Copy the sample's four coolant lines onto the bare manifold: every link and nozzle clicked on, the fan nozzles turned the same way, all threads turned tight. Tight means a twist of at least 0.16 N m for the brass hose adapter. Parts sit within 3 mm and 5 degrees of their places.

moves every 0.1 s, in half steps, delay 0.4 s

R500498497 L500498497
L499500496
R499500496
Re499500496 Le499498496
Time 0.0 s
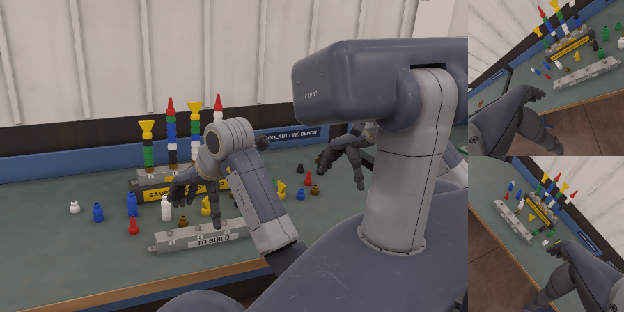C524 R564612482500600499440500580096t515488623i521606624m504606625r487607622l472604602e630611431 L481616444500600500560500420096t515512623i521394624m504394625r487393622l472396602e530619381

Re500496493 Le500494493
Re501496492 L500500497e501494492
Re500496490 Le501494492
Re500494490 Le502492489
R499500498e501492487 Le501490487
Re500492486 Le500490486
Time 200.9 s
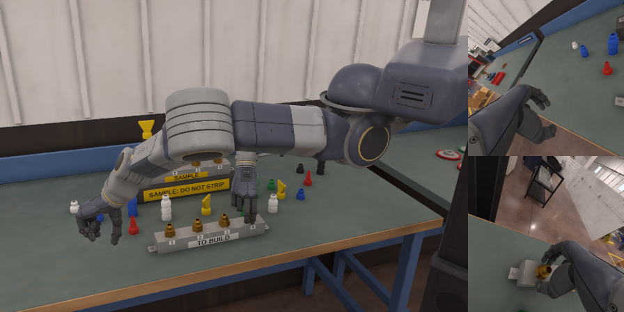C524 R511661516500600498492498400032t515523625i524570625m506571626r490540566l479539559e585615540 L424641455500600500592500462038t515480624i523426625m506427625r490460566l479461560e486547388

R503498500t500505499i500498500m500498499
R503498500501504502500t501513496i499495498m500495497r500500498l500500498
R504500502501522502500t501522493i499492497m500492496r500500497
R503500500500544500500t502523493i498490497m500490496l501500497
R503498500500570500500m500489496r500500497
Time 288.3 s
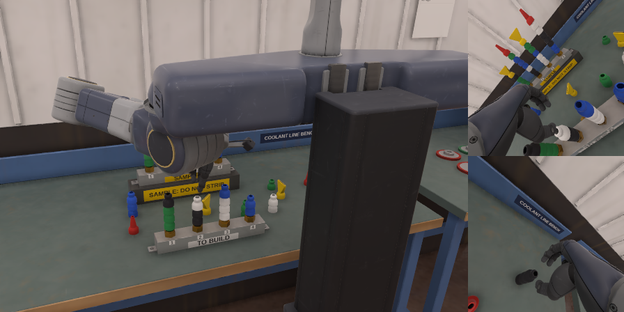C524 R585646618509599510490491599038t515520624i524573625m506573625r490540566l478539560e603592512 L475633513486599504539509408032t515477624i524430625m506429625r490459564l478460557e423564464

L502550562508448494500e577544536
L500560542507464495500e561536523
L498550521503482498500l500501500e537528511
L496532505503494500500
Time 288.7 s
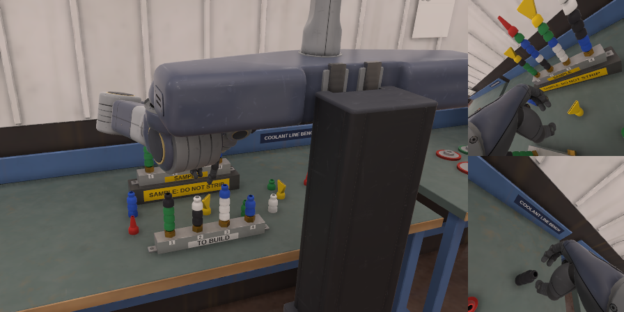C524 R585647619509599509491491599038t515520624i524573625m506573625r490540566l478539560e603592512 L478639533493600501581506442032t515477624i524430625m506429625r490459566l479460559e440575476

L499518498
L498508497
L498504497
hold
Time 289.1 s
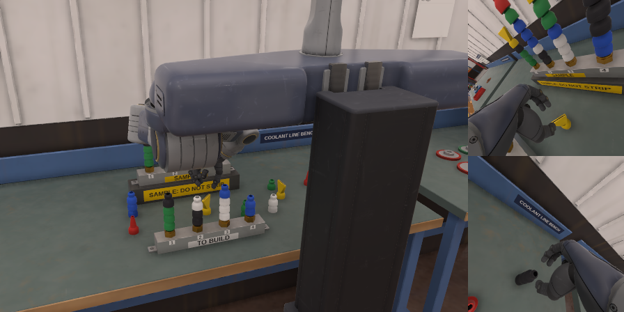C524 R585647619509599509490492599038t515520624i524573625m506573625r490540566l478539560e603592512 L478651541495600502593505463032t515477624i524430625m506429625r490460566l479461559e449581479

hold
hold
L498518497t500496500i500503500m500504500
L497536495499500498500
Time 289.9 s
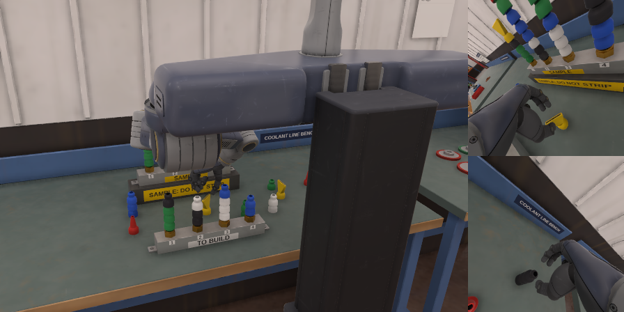C524 R585647618509599509490491599038t515520624i524573625m506573625r490540566l478539560e603592512 L478657541496600502593505463027t515474624i524432625m506432625r490460566l478461559e450584478

L499506498t500497500i500504500m500504500e507498503
Lt500497500i500504500m500504500
Lt500497500m500504500
Lt500497500i500504500m500504500
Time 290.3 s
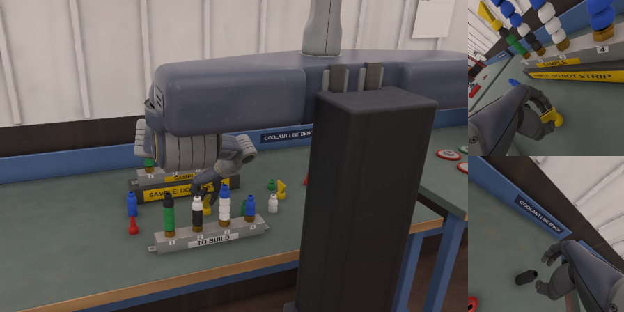C524 R585647619509599509490491599038t515520624i524573625m506573625r490540566l478539560e603592512 L478665541496600502593505463020t515471624i524436625m506437625r490460566l478461559e452588478

Lt500497500i500504500m500504500
Lt500497500i500504500m500505500
Lt500499500i499504500m500505500
Li499500500m500501500
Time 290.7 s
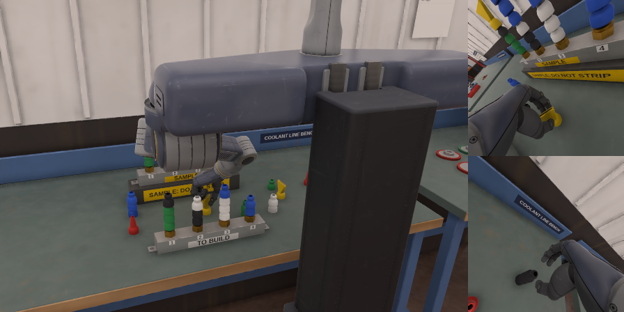C524 R585647618509599509490491599038t515520624i524573625m506573625r490540566l478539560e603592512 L478665541496600502593505463012t515468624i524440625m506441625r490460566l478461559e452588478

Lt501485495i498506498m499505497r500500499l501499499
L500498497t503471488i498512495m499511493r500500497l501500497
L499482496t504463481i497517492m499517490
L498462494500502500500t504465482i497518492m499517490r500500497l501500497
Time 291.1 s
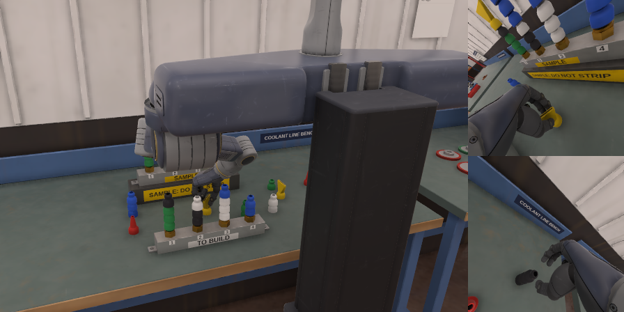C524 R585647618509599509490491599038t515520624i524573625m506573625r490540566l478539560e603592512 L478665541496600502593505463009t515468625i524443625m507445626r490460566l478461559e452588478

L490444483500510500500t504465482m499518490r500500497l501500497
L482434464500518500500e440464484
L471426445500526500500r500500497l500500498e416454468
L465424429500534500500r500500497l500500498e406448454
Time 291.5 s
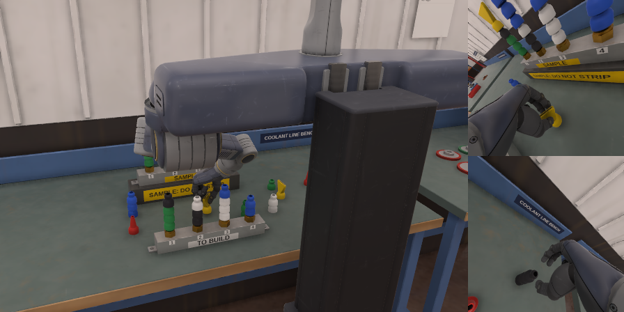C524 R585647619509599509490492599038t515520624i524573625m506573625r490540566l478539560e603592512 L478661540496600502593505462005t515464623i525444625m504445625r490460563l479461557e451586478

L462424422500540500500
L462424419500542500500
L461426417500542500500t506464481m498519489r500499498l500499499e415440413
L461426417498542501500e421436402
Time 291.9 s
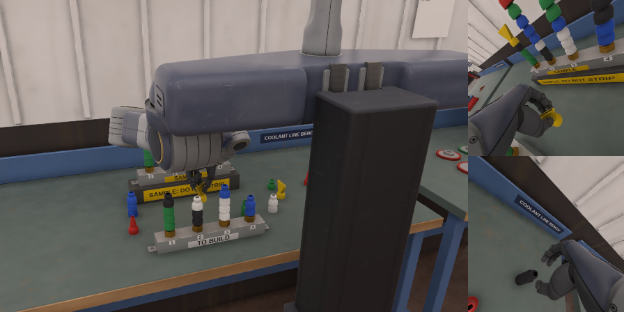C524 R585647618509599509490492599038t515520624i524573625m506573625r490540566l478539560e603592512 L472645530496600503583505445004t515465624i527446624m507444625r490460560l479461554e433576471

L461428417498542501500e432438386
L462434419500540500500e438442367
L464448425500536500500r499499499l500499499
L471464438498532501500
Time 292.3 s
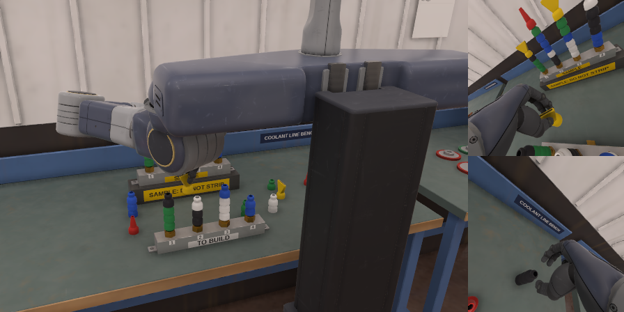C524 R585647618509599509490491599038t515520624i524573625m506573625r490540566l478539560e603592512 L464629512497600505562506422004t515465624i527446624m506444625r490460558l479460552e414563452

L483490463498520501500
L494514487i493516492r500498499l500499499
L499520498499502498500
L500512500
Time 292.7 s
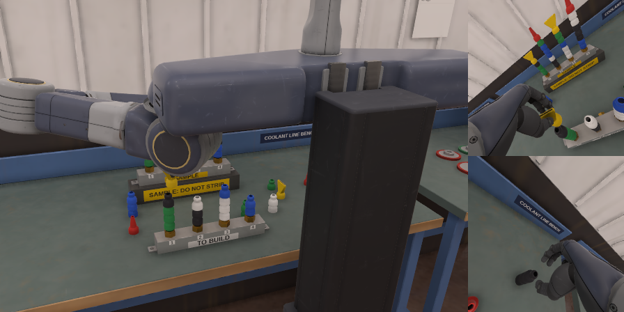C524 R585646618509599509490491599038t515520624i524573625m506573625r490540566l478539560e603592512 L456617497498600505538506407004t515465624i527446624m505444625r490459557l478459551e403553424

L500504497
L499502496
hold
hold
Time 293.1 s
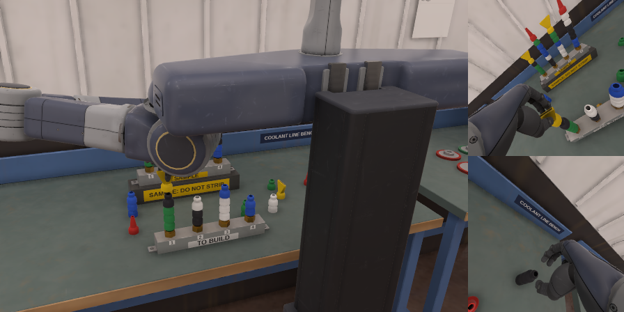C524 R585647619509599509490492599038t515520624i524573625m506573625r490540566l478539560e602592512 L455620495499600505534505406005t515464624i523444625m505445625r490457556l478458550e403555420

hold
hold
hold
L503504498500504497500
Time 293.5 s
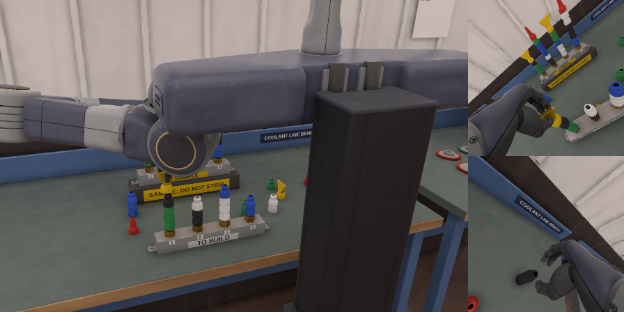C524 R585646618509599509490491599038t515520624i524573625m506573625r490540566l478539560e603592512 L455620495499600505534505406005t515464624i523444625m505445625r490457556l478458550e403555420

L504508499500508497500
L502512499500506497500
L500514497
L500514497
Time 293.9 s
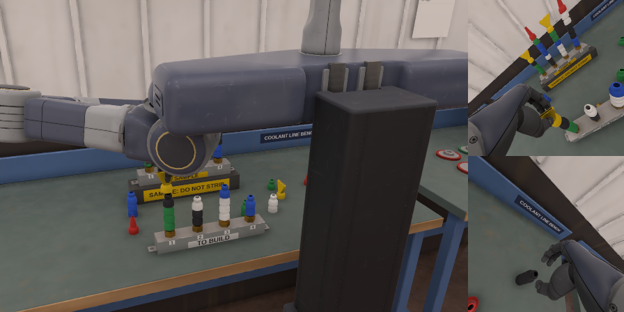C524 R585647618509599509490491599038t515520624i524573625m506573625r490540566l478539560e603592512 L456621495500600505533505406005t515464624i523444625m505445625r490457556l478458550e403555420

L500514497e501506504
L500516497e499502506
L499520496e501512504
L498528494e501522504
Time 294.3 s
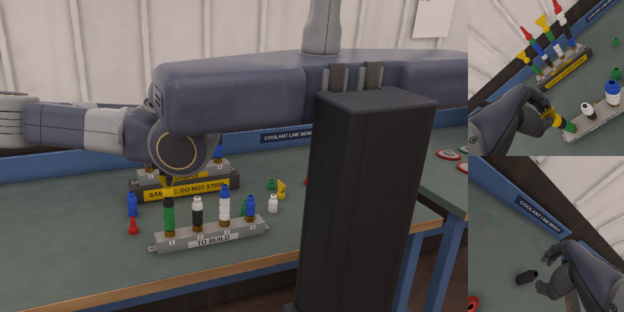C524 R585646618509599509490491599038t515520624i524573625m506573625r490540566l478539560e603592512 L456624495501600505531505405004t515464624i523444625m505445625r490457556l478458550e402558419

L497532492e497520500
L496538491497500500500t504465482m500517491
L496540491
L496538491
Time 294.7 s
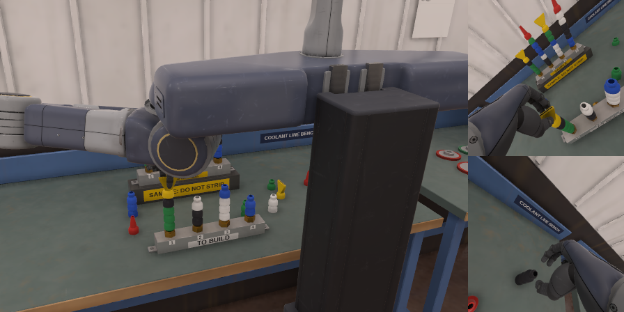C524 R585647618509599509491492599038t515520624i524573625m506573625r490540566l478539560e603593512 L456625495501600506530506405004t516464623i523444625m505445624r490457556l478458550e402559419

L497536492
L498528494
L499516496
L499508496
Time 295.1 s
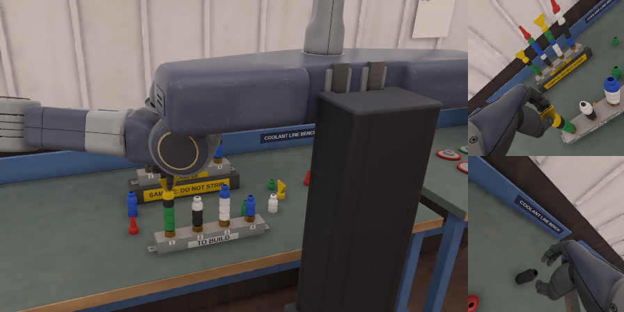C524 R585646618509599510490491599038t515520624i524573625m506573625r490540566l478539560e602592512 L456626495500600507530507405004t516464623i523443625m506445624r490457556l478458550e402559419

L500504497
L500502497
hold
hold
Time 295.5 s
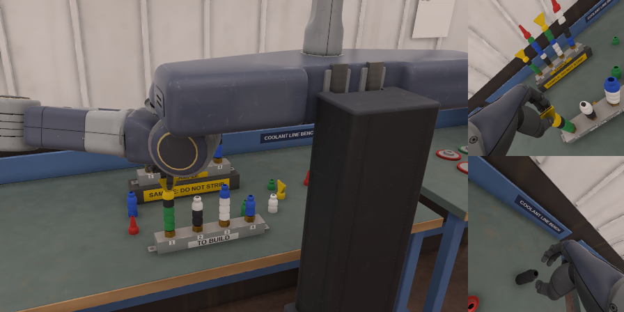C524 R585647618509599509490491599038t515520624i524573625m506573625r490540566l478539560e602592512 L456626495501600506530505405004t516464623i523443625m506445624r490457556l478458550e402559419

hold
L500500497
L500496497
L500494497
L500492497
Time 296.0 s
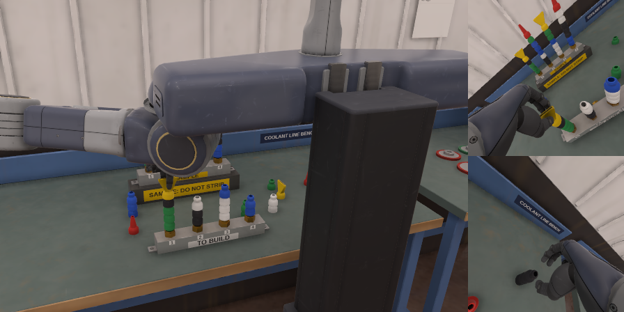C524 R585646618509599509490491599038t515520624i524573625m506573625r490540566l478539560e603592512 L456625495501600505530505405005t516464623i523443625m506445625r490457556l478458550e402559419

hold
hold
R499514496t500503500i500497500m500496500 L502496496t503473488i497514495m499513493
R499528496t500504500i500496500m500495500 L500500497t501490497i499505498m500505498
R498536497i500496500 L500500497t500501500i500499500m500499500
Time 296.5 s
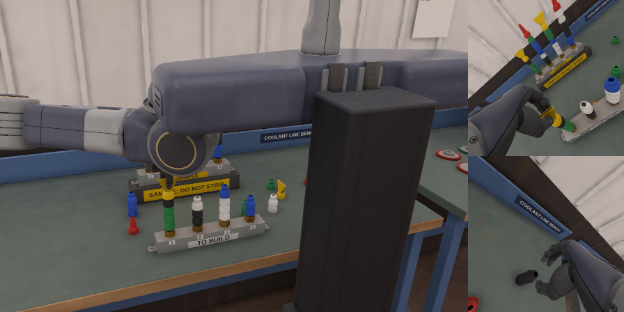C524 R585647619509599509490492599038t515520624i524573625m506573625r490540566l478539560e603592512 L456625495501600505530504405005t516464623i523443625m506445625r490457556l478458550e402558419

R498536497t500503500i500496500m500495500 Lt500502500i501498500m500498500
R499528496t500503500i500496500m500495500 Lt500503500i500497500m500497500
R500514497i500496500m500495500 L500496497t500503500i500496500m500496500
R500504497t499503500i500496500m500495500 L500472497t499511500i500488500m500486500r500502504l500502504e504476502
